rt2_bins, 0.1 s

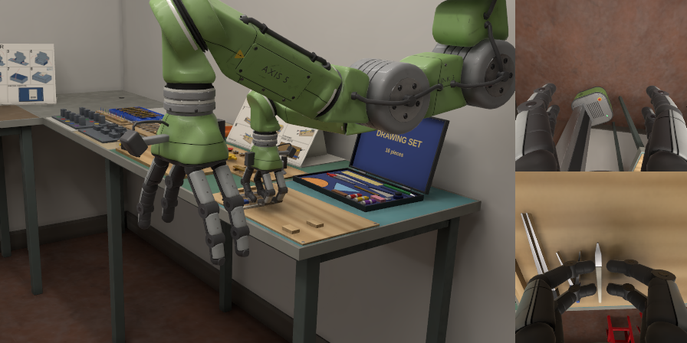R 544 -195 8, 0 0 -100, -86 51 0, 13, tips 19 -15 130, 18 15 130, -18 15 130, -18 -15 130. L 320 531 217, 0 0 -100, 92 -38 0, 126, tips 18 74 147, 18 -74 147, -18 -74 147, -18 74 147. Base. Camera -54 1159 495, 40 -88 -26, -91 -42 3

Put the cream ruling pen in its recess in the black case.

0 128 128 127 128 128 128 227 128 128 128 128 128 128 128 128 128 128 128 128 128 128 128 128 128 128 0 128 128 128 128 128 128 128 128 128 128 128 128 128 128 128
